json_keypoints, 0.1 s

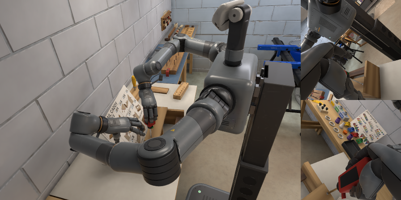R 358 126 282, -2 9 -100, -59 80 8, 32, tips -4 19 120, 25 62 123, 6 73 125, -14 68 121. L 380 297 300, -1 -38 -93, 74 62 -26, 96, tips 16 10 123, 29 -103 124, 6 -103 125, -18 -103 121. Base. Camera -7 775 892, 41 -72 -57, -89 -44 -8
{"right": {"points": [360.7, 116.0, 401.9, 373.4, 105.8, 280.2, 342.8, 147.1, 284.5], "thumb": [-3.8, 19.4, 119.9], "index": [24.9, 62.1, 123.2], "middle": [5.6, 72.8, 124.6], "ring": [-14.4, 67.6, 121.3]}, "left": {"points": [381.8, 342.7, 411.3, 423.3, 333.0, 285.0, 337.3, 261.4, 315.5], "thumb": [16.5, 10.1, 122.8], "index": [28.8, -103.3, 124.3], "middle": [5.6, -103.4, 124.7], "ring": [-17.6, -103.0, 120.8]}, "base": [0.0, 0.0, 0.000]}

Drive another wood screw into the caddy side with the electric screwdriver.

{"right": {"points": [360.9, 116.1, 418.7, 369.4, 111.2, 297.6, 347.3, 142.0, 300.8], "thumb": [20.2, 71.4, 97.9], "index": [22.9, 39.1, 112.2], "middle": [5.6, 53.2, 118.0], "ring": [-13.4, 59.6, 119.3]}, "left": {"points": [382.4, 343.0, 411.0, 423.9, 333.3, 284.7, 338.0, 261.7, 315.2], "thumb": [16.6, 10.1, 122.9], "index": [28.9, -103.6, 125.0], "middle": [5.6, -102.9, 124.5], "ring": [-18.0, -103.2, 120.8]}, "base": [-0.1, 0.0, 0.000]}
